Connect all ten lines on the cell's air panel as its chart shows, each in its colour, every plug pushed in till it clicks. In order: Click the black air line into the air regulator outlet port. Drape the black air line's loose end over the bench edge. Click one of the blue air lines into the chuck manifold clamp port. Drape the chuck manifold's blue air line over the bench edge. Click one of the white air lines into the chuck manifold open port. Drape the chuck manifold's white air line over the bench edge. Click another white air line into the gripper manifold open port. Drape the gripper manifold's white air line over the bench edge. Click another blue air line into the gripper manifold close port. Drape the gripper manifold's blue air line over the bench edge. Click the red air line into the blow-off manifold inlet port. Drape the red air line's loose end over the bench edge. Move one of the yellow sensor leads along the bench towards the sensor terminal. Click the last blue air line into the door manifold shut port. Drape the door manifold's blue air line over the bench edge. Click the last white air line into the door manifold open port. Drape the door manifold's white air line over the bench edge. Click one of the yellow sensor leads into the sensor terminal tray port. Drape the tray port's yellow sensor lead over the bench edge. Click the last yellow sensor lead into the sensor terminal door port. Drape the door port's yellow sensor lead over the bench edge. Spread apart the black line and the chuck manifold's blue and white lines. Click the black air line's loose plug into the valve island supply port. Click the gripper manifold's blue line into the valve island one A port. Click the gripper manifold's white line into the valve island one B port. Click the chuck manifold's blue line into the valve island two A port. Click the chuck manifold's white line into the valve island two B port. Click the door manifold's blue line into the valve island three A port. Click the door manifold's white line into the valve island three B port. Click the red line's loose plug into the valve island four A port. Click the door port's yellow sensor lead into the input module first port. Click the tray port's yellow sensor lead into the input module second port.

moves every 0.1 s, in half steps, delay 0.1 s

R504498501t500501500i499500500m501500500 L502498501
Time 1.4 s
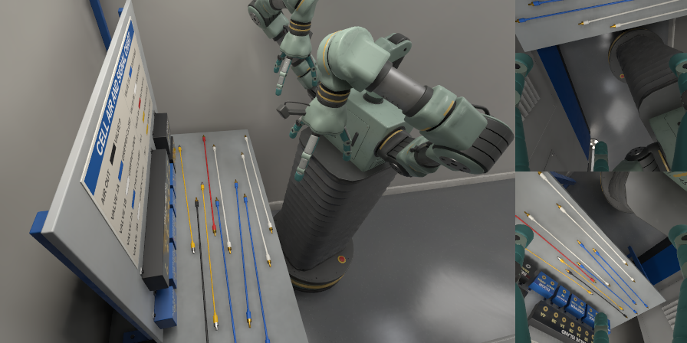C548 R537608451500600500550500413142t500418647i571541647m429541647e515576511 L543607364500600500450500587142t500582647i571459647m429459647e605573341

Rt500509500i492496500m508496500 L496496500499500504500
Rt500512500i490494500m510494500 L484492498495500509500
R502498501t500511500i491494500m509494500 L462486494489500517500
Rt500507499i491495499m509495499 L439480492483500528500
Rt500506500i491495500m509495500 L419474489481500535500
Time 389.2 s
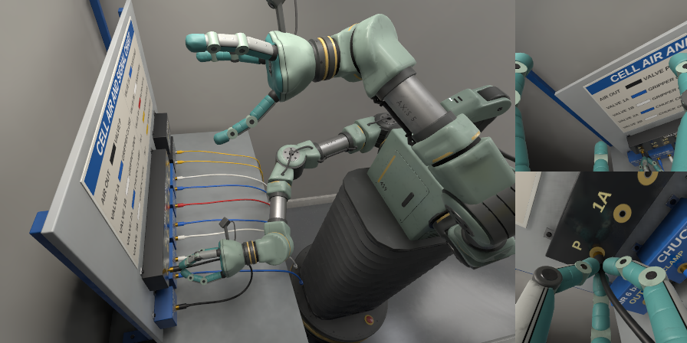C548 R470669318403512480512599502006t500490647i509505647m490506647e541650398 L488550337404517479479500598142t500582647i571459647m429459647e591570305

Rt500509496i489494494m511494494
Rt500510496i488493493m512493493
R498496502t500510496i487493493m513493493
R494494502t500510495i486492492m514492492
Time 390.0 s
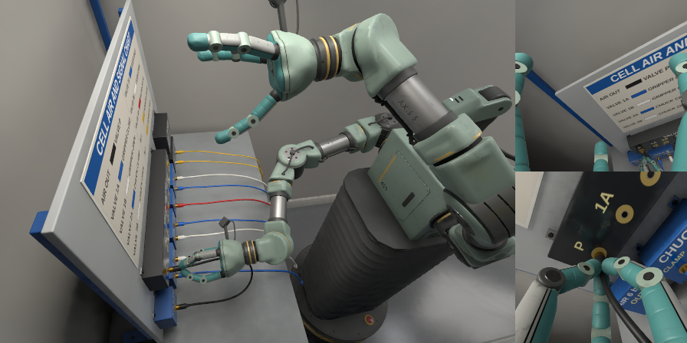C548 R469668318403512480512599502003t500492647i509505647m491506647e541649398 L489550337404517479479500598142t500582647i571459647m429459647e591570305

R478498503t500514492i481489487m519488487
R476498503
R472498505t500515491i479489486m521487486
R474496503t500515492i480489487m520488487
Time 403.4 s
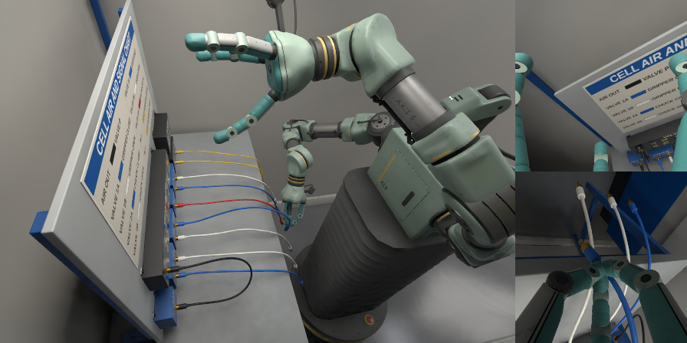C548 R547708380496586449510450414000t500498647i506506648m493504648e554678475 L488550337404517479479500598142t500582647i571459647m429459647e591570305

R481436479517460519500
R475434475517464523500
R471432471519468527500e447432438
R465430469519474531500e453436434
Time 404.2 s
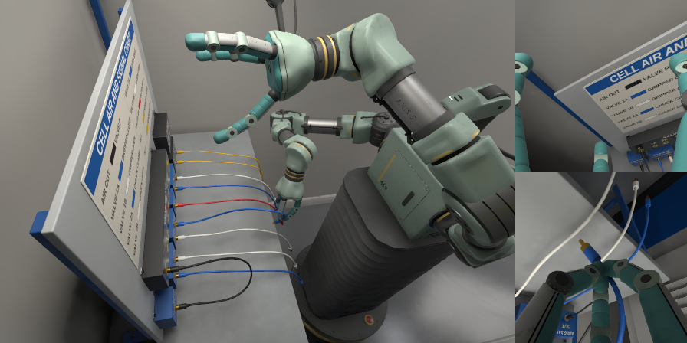C548 R536686371484593467554480418000t500498647i506506648m493503648e537653454 L488550337404517479479500598142t500582647i571459647m429459647e591569305

R461430464518478537500
R461428464518478539500
R461430464518478539500
R461428464518476539500e492454446
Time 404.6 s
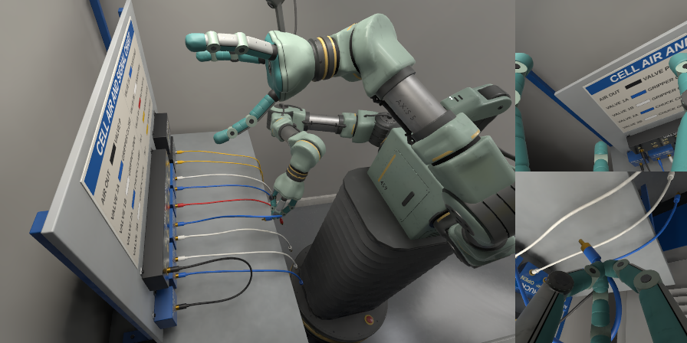C548 R528674365468591474567502426000t500498647i506506648m493503648e534640444 L488550337404517479479500598142t500582647i571459647m429459647e591569305

R461430464518476537500
R461430464518476537500
R459434464518476537500
R457444464521476535500
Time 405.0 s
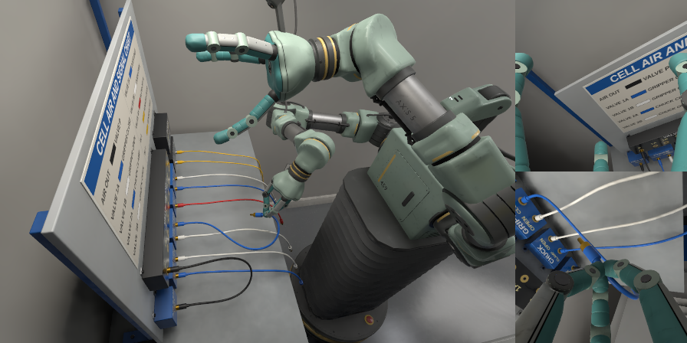C548 R520662359452585478574526438000t500498647i506506648m493503648e534632436 L488550337404517479479500598142t500582647i571459647m429459647e591570305

R453458464521476533500
R448474462525476531500e500524446
R442488460527476529500
R438498459529474527500
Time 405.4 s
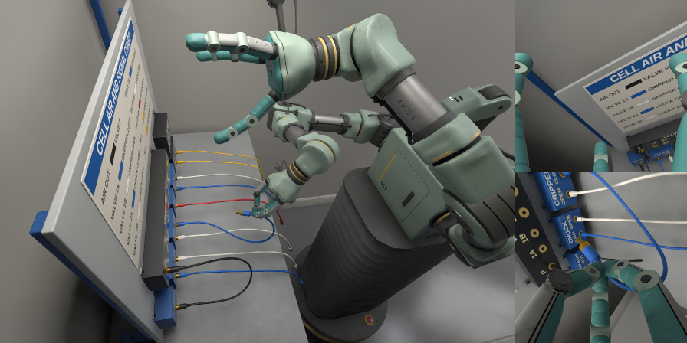C548 R511655352439577481575548454000t500498647i506506648m493503648e534633427 L488550337404517479479500598142t500582647i571459647m429459647e591570305

R436504459529474527500
R436506459529474527500
R436508457529474527500
R436508459529474527500
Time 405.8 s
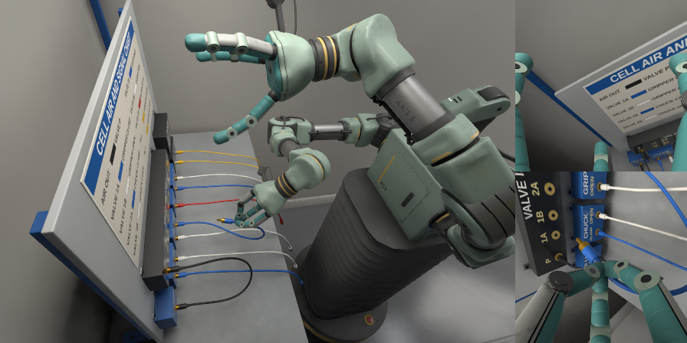C548 R499656345430570484571565475000t500498647i506506648m493503648e535641418 L488550337404518479479500598142t500582647i571459647m429459647e591570305

R438508461529476527500
R439512465527478525500
R443518468523478523500
R447526476517482517500
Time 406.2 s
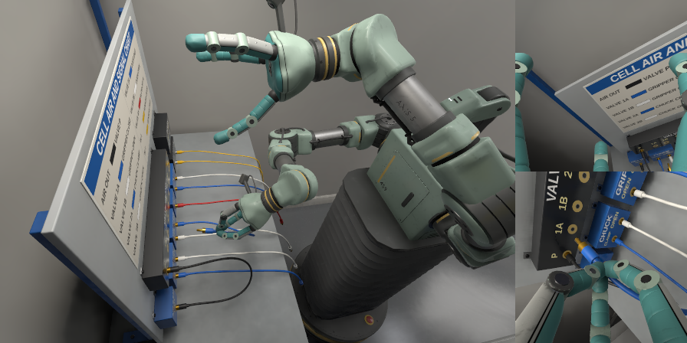C548 R487658338423562486563578498000t500499646i505507648m492503648e536646412 L488550337404517479479500598142t500582647i571459647m429459647e591570305

R451530482513484515500
R458532488510488508500
R466530493506492506500
R478524495502494504500
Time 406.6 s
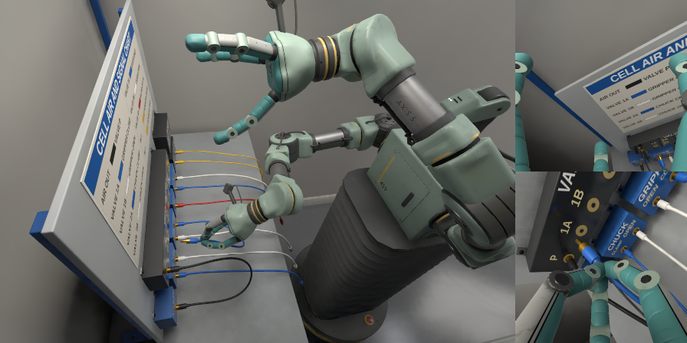C548 R478664335420557484557582510000t500499646i505507648m492503648e536648411 L488550337404517479479500598142t500582647i571459647m429459647e591570305

R488516497
R494506500502498502500
hold
R502496502
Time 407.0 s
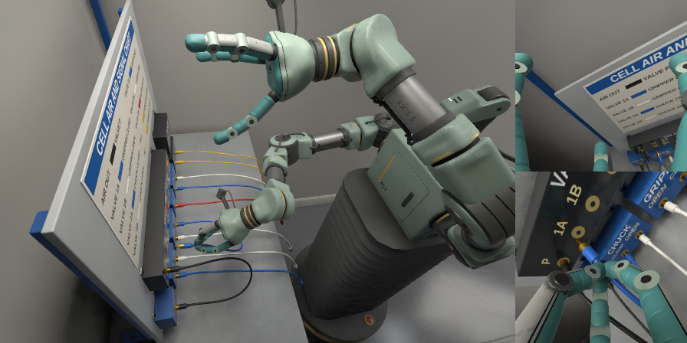C548 R476667334419556483555583512000t500499646i505507648m492503648e537649411 L488550337404517479479500598142t500582647i571459647m429459647e591570305

hold
hold
hold
hold
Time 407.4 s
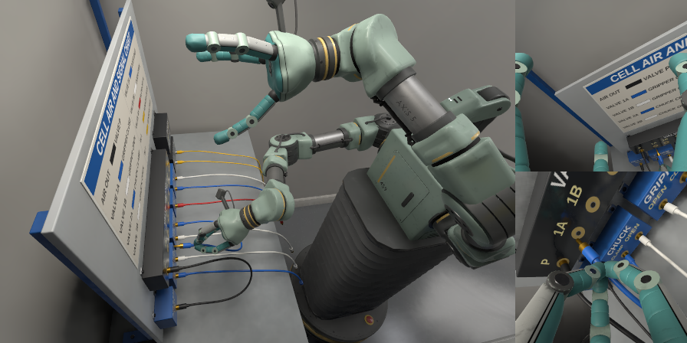C548 R476667334419556483555583512000t500499646i505507648m492503648e537649411 L488550337404517479479500598142t500582647i571459647m429459647e591570305

R504496504
hold
hold
hold
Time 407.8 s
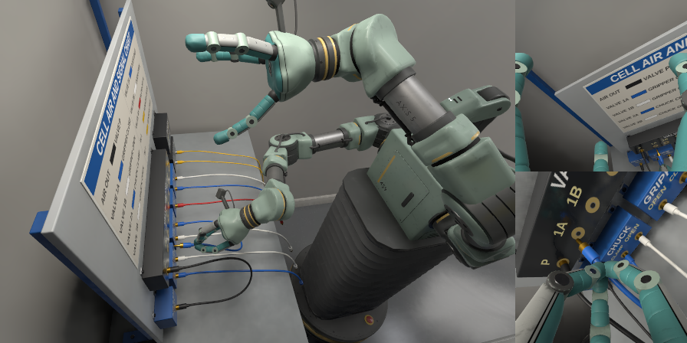C548 R476667334419556483555583512000t500499646i505507648m492503648e537649412 L488550337404517479479500598142t500582647i571459647m429459647e591570305

hold
hold
R500496502500500496500
R494494500502500490500
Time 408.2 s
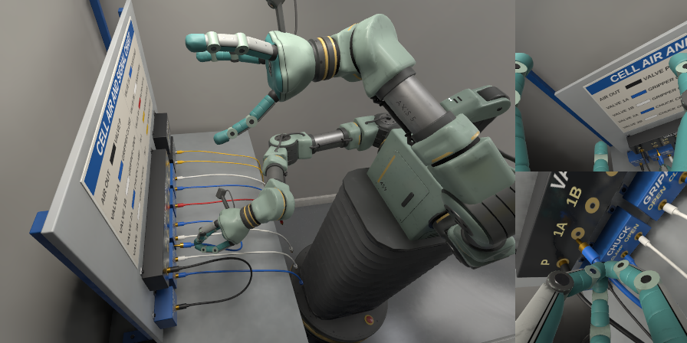C548 R476667334419556483555583512000t500499646i505507648m492503648e537649412 L488550337404517479479500598142t500582647i571459647m429459647e591570305

R488492499503500480500
R484492497505500472500
R486492499505500474500
R490490498503500480500
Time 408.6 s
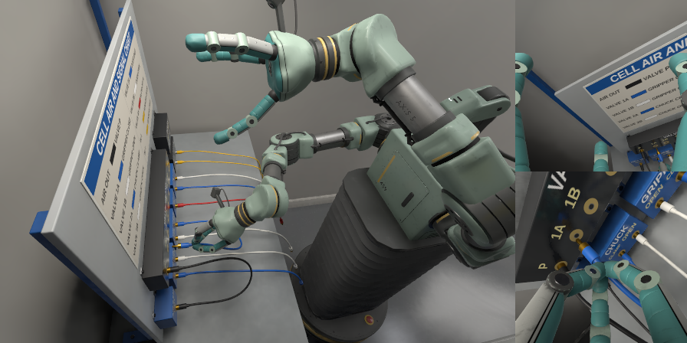C548 R473666334427566485565575514000t500499646i505507648m492503648e537644408 L488550337404517479479500598142t500582647i571459647m429459647e591570305

R496494500503500488500
hold
hold
hold
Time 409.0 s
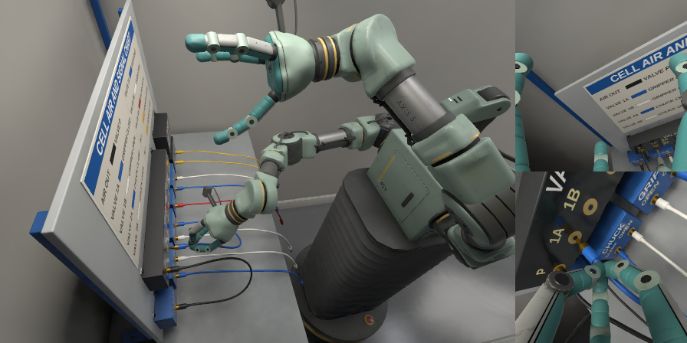C548 R472666334432572486570570515000t500499646i505507648m492503648e538642406 L488550337404517479479500598142t500582647i571459647m429459647e591570305

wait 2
R500498500
R496498500
R492496498
R490496500
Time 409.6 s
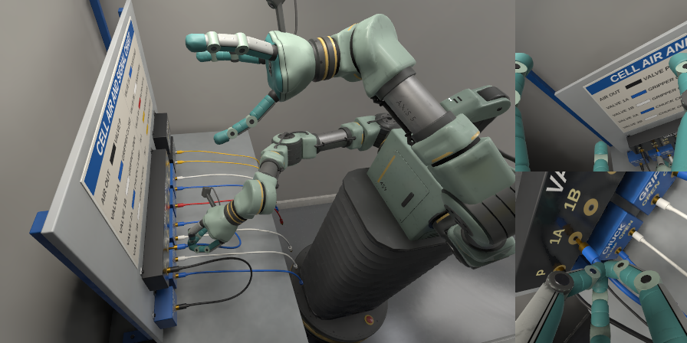C548 R471666333432572486570570515000t500499646i505507648m492503648e538642405 L488550337404517479479500598142t500582647i571459647m429459647e591570305

R490496500
R492496500
R492496502
R490496502
